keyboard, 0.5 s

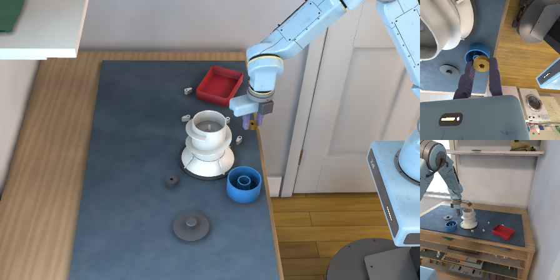R 161 981 1108, 0 100 0, 92 0 40, 27. Base. Camera 1158, 3 69 72, 100 -4 0

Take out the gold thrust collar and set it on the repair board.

> d21 f99 s4 x27
